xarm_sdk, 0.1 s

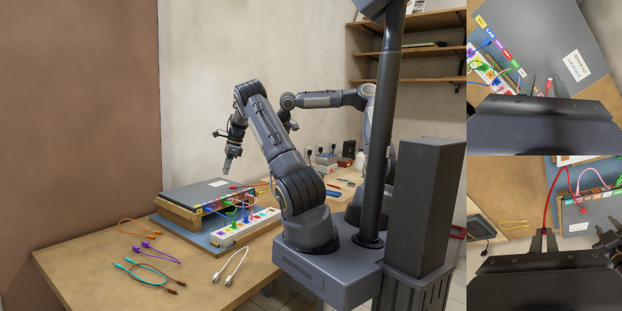R 530 -89 301, 33 5 -94, -13 99 1, 9. L 580 123 210, 11 23 -97, 89 -45 0, 36. Base. Camera -485 773 543, 82 -53 -21, -54 -84 2
right.set_servo_cartesian([529.6, -89.4, 301.1, 179.6, 19.4, -172.6])
right.set_gripper_position(66)
left.set_servo_cartesian([580.4, 123.4, 209.8, -179.9, -14.9, 63.3])
left.set_gripper_position(275)
base.move(0.0, 0.0, 0.0)

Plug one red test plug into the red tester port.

right.set_servo_cartesian([527.3, -93.6, 296.6, 180.1, 18.2, -173.0])
right.set_gripper_position(0)
left.set_servo_cartesian([583.9, 100.4, 209.3, -180.0, -15.1, 72.0])
base.move(0.2, 0.0, 0.0)
